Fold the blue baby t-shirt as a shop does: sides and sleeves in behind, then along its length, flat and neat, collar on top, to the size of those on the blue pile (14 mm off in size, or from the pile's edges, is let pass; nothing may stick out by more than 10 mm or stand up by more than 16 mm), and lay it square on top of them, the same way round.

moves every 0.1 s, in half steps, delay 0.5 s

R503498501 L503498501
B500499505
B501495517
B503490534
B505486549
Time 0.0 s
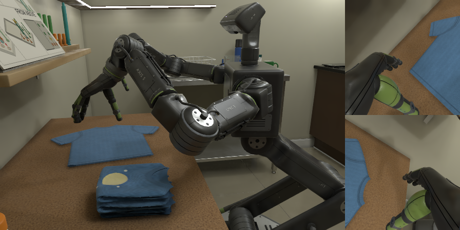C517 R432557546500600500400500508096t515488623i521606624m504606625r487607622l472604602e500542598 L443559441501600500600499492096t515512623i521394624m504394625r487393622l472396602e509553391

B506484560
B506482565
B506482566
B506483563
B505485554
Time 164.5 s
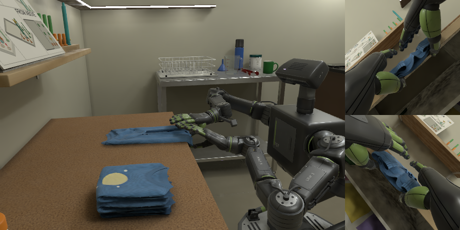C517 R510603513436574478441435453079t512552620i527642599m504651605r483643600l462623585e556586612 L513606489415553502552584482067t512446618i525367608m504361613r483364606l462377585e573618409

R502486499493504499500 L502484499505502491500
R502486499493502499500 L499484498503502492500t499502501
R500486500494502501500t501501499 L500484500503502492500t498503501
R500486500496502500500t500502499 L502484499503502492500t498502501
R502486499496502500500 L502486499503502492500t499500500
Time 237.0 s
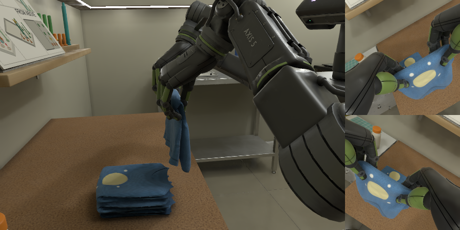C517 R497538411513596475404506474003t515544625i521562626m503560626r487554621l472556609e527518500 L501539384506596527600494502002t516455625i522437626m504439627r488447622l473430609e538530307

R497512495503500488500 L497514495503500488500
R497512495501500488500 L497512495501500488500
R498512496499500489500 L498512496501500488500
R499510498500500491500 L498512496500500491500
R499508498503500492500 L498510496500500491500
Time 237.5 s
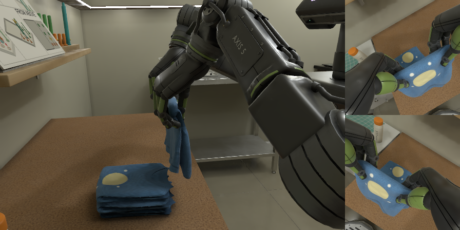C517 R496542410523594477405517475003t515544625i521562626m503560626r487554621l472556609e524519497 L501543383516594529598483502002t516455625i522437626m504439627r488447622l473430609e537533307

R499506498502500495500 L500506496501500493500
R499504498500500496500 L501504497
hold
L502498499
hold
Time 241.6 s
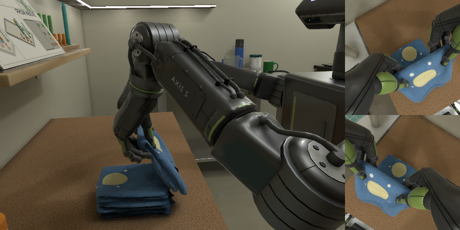C517 R480555406546586480412542476003t515544625i521562626m503560626r487554621l472556609e516527485 L484556379539586532591458501002t516455625i522437626m504439627r488447622l473430609e532540313

R481508498 L483508497
R483508497501500497500 L483508497499500498500
R483508497501500497500 L483508497501500497500
R484508499 L483508497501500497500
R484510499499500498500 L486510498501500497500
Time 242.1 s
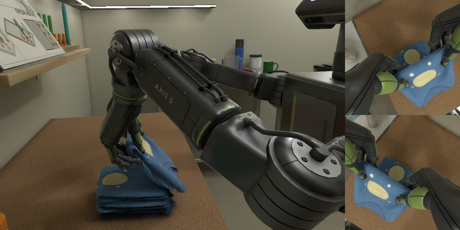C517 R474557405549585480414545476003t515544625i521562626m503560626r487554621l472556609e514528481 L478559379542584533589455500002t516455625i522437626m504439627r488447622l473430609e531541316

R486510498501500497500 L486510498499500498500
R486510498501502497500 L486510498499500498500
R486508498501500497500 L488508497501500497500
R488508499 L488510499501500497500
R488510499499500498500 L488510499
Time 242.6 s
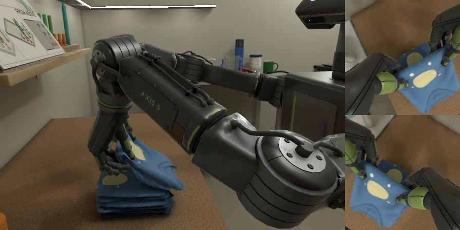C517 R468561405552583480415547476003t515544625i521562626m503560626r487554621l472556609e512530476 L473562378545583533588452500002t516455625i522437626m504439627r488447622l473430609e529541320

R488510499 L490510498499500498500
R490508498 L490508498
R491508500501502497500 L490508498499500498500
R491508500 L490508498
R493506499 L492508497
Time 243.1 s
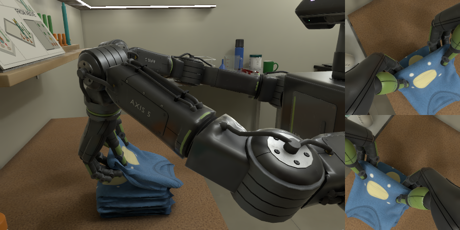C517 R465563404554582481416549476003t515544625i521562626m503560626r487554621l472556609e511531472 L469565378547582533587450500002t516455625i522437626m504439627r488447622l473430609e528542322

R497502499 L497504499502498499500
hold
R503498501 L504496500500500500500
hold
L502498499
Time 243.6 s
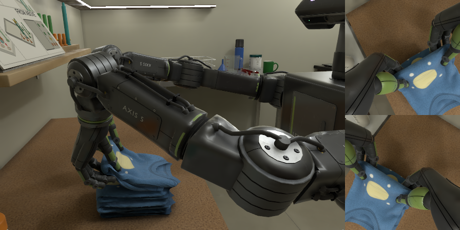C517 R461567404555581480417551477003t515544625i521562626m503560626r487554621l472556609e510533468 L465568377548581533586449500002t516455625i522437626m504439627r488447622l473430609e526542326

hold
hold
hold
hold
R505490502 L504490500
R510484502501500502500 L507482501499500503500
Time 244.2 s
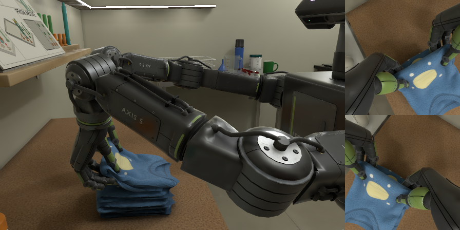C517 R461567403555581480417551477003t515544625i521562626m503560626r487554621l472556609e510533468 L465568377548581534586449500002t516455625i522437626m504439627r488447622l473430609e526542326

R512480503499500503500 L512478501
R512480503499498503500 L512478501499500503500
R512480503500500504500 L511476499500500504500
R514480502500500504500 L513476498500500504500e506486488
R516478501 L513476500500500504500
R516478501499500503500e504486509 L516476501
R517478503500500504500e507484514 L516474501500500504500
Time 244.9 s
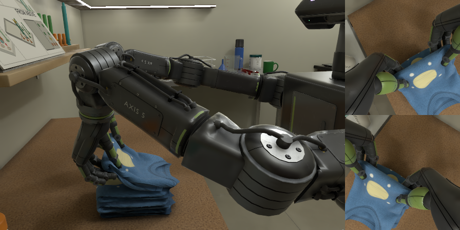C517 R463563404554582480416550476003t515544625i521562626m503560626r487554621l472556609e511531470 L467564377547582533587450500002t516455625i522437626m504439627r488447622l473430609e527541325

R519476502500500504500 L516474501500500504500
R519476502500500504500 L518476500500500504500
R519478502498500505500 L521476501500500504500
R521478503498500505500 L521476501498500505500
R522478505501500506500 L521476503498500505500
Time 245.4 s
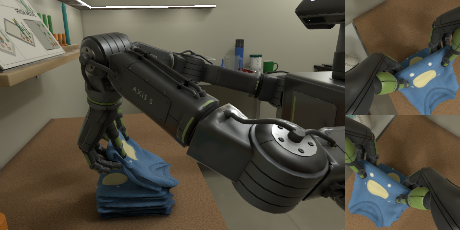C517 R466558404551584480415546476003t515544625i521562626m503560626r487554621l472556609e512528474 L470558377543584533589454500002t516455625i522437626m504439627r488447622l473430609e528538322

R523478502501500506500 L523476502501500506500
R523478502498500505500 L525476501501500506500
R526478503498500505500 L525478501498500505500
R527480505498500505500 L529478504498500505500
R527480505500500504500 L529480504501500506500
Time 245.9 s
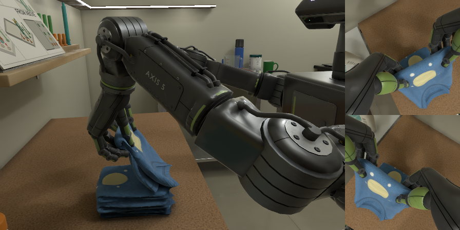C517 R471553405547586480413542476003t515544625i521562626m503560626r487554621l472556609e514526478 L474553378540586532591458501002t516455625i522437626m504439627r488447622l473430609e530536319

R528480502501500506500 L528480502501500506500
R528482502501500506500 L529482502500500504500
R529486504500500504500 L529482502500500504500
R529486504498500505500 L529484502498500505500
R529484504498500505500 L530484503498500505500
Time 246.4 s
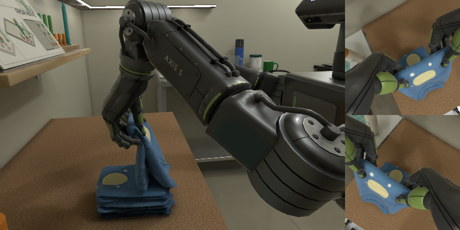C517 R478547406542588479410536476003t515544625i521562626m503560626r487554621l472556609e517522484 L481547379534589532593464501002t516455625i522437626m504439627r488447622l473430609e532534315

R529486504500500504500 L530486503500500504500
R529488504 L530488503500500504500
R528492502499500503500 L529490502
R529496504 L529494502e508494489
R531498505 L530498503e508494489
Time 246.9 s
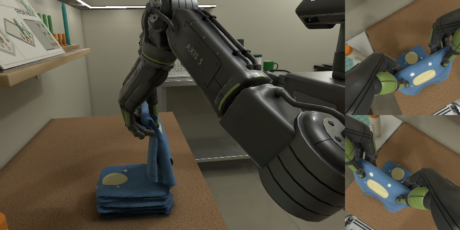C517 R485544406536590478408531476003t515544625i521563626m503560626r487554621l472556609e519520489 L489543380529591531595469502002t516455625i522437626m504439627r488447622l473430609e534533311

R532498502 L533498504
R528500502 L530498503
R521502503 L522502500e508494489
R512506501 L513506500e513490485
R504512500e502500504 L506510499e510494489
